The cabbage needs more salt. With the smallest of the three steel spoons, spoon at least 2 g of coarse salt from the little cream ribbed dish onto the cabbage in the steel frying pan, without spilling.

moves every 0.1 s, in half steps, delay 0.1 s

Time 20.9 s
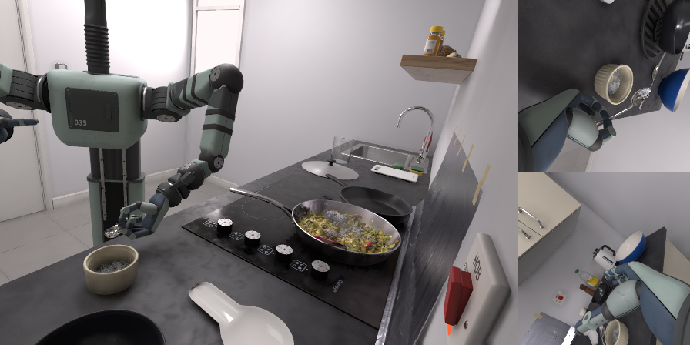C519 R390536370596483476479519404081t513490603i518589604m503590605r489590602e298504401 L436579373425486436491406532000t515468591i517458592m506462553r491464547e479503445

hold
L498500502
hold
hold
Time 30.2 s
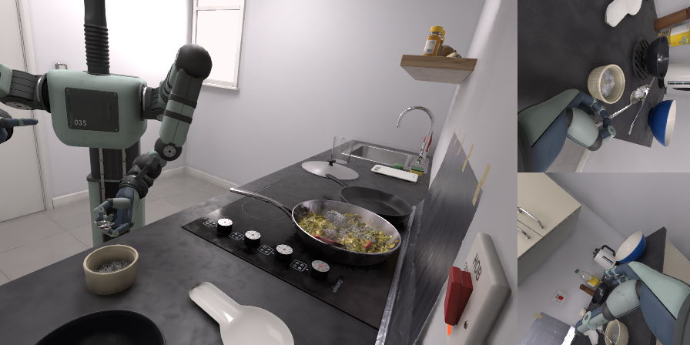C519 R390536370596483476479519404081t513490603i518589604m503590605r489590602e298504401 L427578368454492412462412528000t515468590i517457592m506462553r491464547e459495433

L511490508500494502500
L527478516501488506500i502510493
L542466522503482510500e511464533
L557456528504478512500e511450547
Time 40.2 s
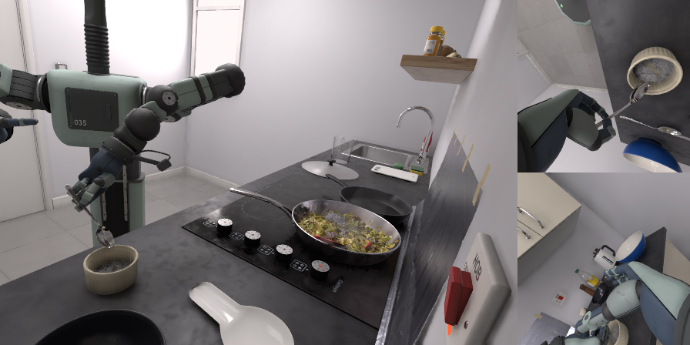C519 R390536370596483476479519404081t513490603i518589604m503590605r489590602e298504401 L426564358491535407563430467000t515468590i516458592m506462552r491463546e481503447

hold
L499506504501500504500
L497516505499500508500
L495526505498498512500
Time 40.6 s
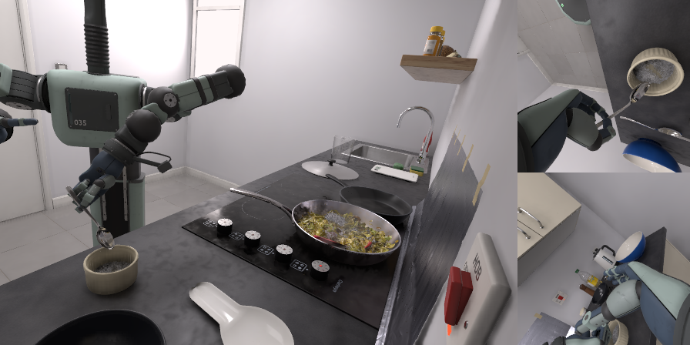C519 R390536370596483476479519404081t513490603i518589604m503590605r489590602e298504401 L426565358490535407565432467000t515468590i516458592m506462552r491463546e482504447

L492532503498496514500
L492534503498498516500
L494532503498498514500
L499526504
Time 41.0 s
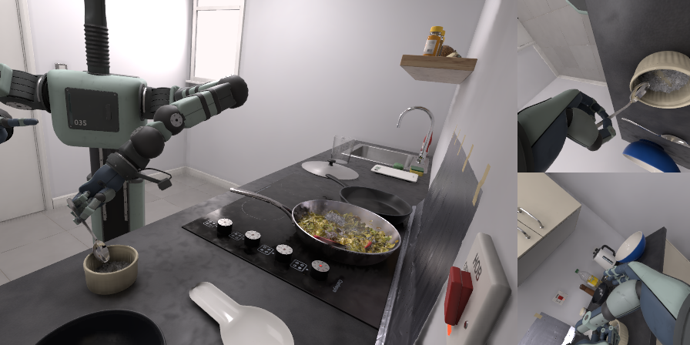C519 R390536370596483476479519404081t513490603i518589604m503590605r489590602e298504401 L425572358488533406573439469000t515468591i516458592m506462552r491463546e484511447

L501520504
L502514502498500498500
L504514499497500494500
L506512499496500488500
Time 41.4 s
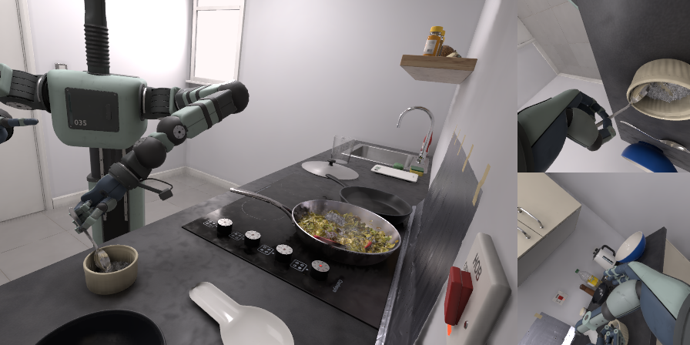C519 R390536370596483476479519404081t513490603i518589604m503590605r489590602e298504401 L425576358488532406573438470000t515468591i516458592m506462552r491463546e484513447

L510508497495500482500
L510508497493500481500
L512508498493500481500
L514508498494500485500
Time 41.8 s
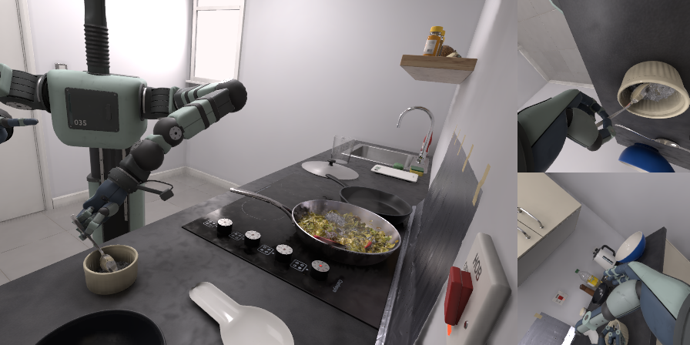C519 R390536370596483476479519404081t513490603i518589604m503590605r489590602e298504401 L428579357492529404564428473000t515468591i516458592m506462552r491463546e483512445

L516506496494500487500
L516506496496500488500
L516504496497500490500
L514502496497500494500
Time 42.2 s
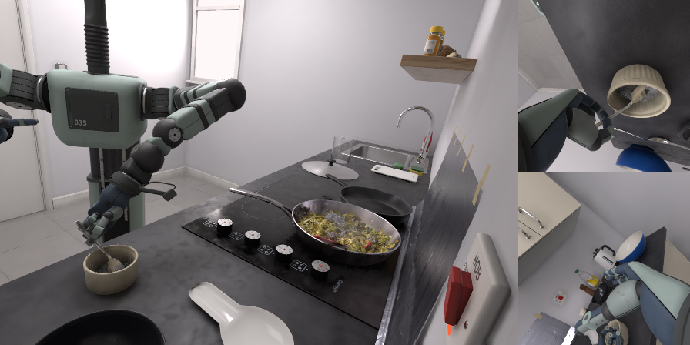C519 R390536370596483476479519404081t513490603i518589604m503590605r489590602e298504401 L431580356495526404557422476000t515468591i516458592m506462552r491463546e482512445

L512500498497500494500
L504500501497500490500
L498502502496500486500
L492502503493500483500
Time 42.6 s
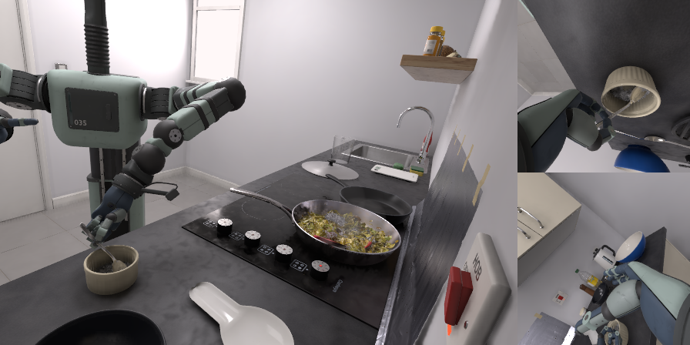C519 R390536370596483476479519404081t513490603i518589604m503590605r489590602e298504401 L433581355496524403552418478000t515468591i516458592m506462552r491463546e481511444

L489500506491500479500
L485500508490500473500
L485500508489500469500
L485500506487500468500
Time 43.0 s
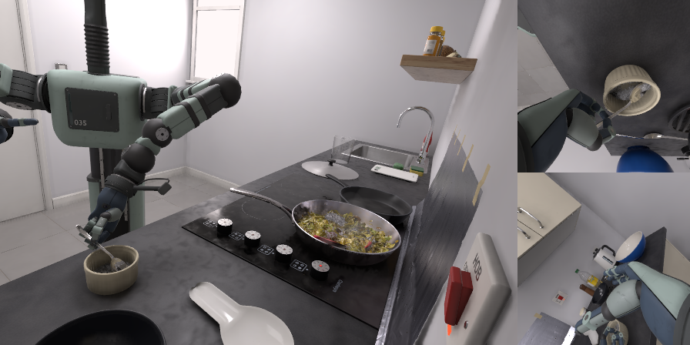C519 R390536370596483476479519404081t513490603i518589604m503590605r489590602e298504401 L430581356500517401536408484000t515468591i516458592m506462552r491463546e477508440

L485502506487500466500
L485502506486500464500t500491494m500500501r500501501
L483502509487500466500
L485500508487500466500
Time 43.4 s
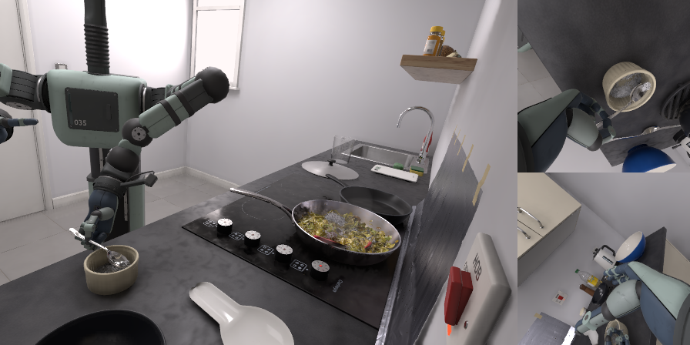C519 R390536370596483476479519404081t513490603i518589604m503590605r489590602e298504401 L427582357503507400511401493000t515468590i516458592m506462552r491464547e469506433

L487500508486500464500
L487498506487500466500
L487496506487498466500t501490495e450518465
L489492506487498466500t501491495e461532469
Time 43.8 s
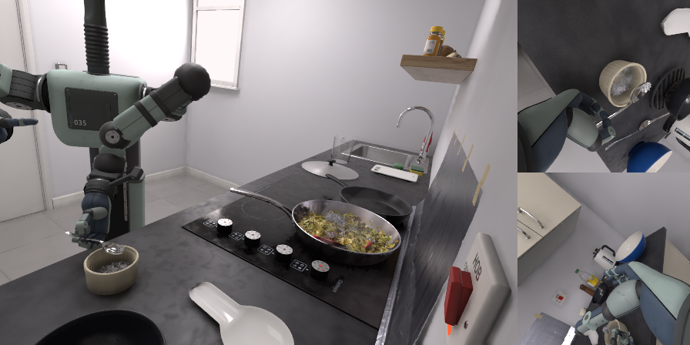C519 R389536370596483476479519404081t513490603i518589604m503590605r489590602e298504401 L425581358503496400485401503000t515468590i516458591m506462553r491464547e457507426

L491490505487500468500t501490495e468538473
L493488505488500474500t501491495e479538481
L495488505491500479500e488534488
L499492504e495522493
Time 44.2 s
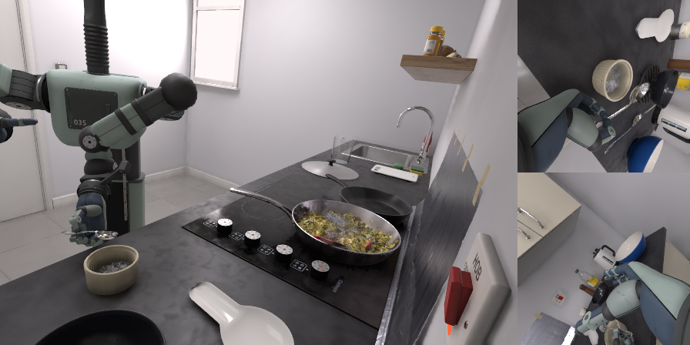C519 R389536370596483476479519404081t513490603i518589604m503590605r489590602e298504401 L423579359501488401466407511000t515468590i516458591m506462553r491464547e453515421

hold
hold
hold
hold
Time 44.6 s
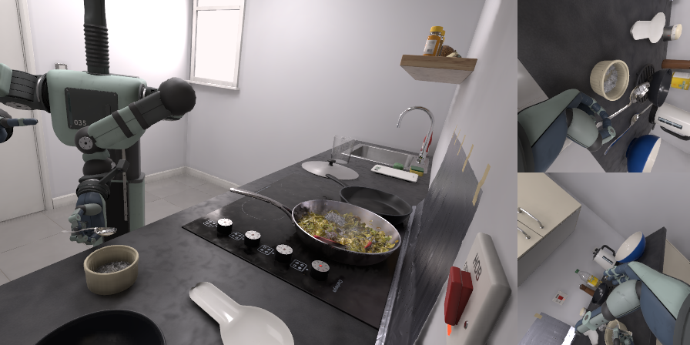C519 R389536370596483476479519404081t513490603i518589604m503590605r489590602e298504401 L423579359501487401465407512000t515468590i516458591m506462553r491464547e452515421

hold
hold
hold
L501498508505504505500e528500512
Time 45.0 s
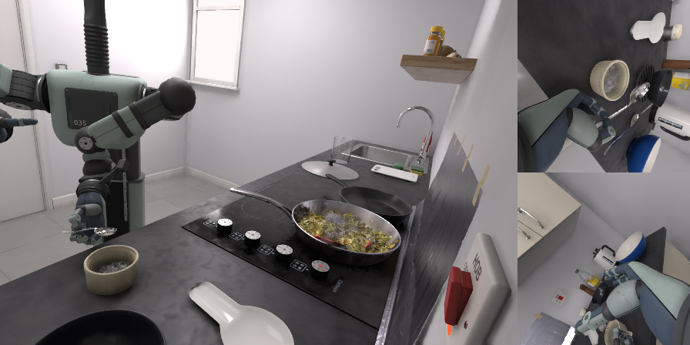C519 R389536370596483476479519404081t513490603i518589604m503590605r489590602e298504401 L423579359501487401465407512000t515468590i516458591m506462553r491464547e452515421

L502498514508510511500e559496530
L505496519513516518500e578484545
L505494521515522522500t501490495
L503494522518524526500t501488493i502511492
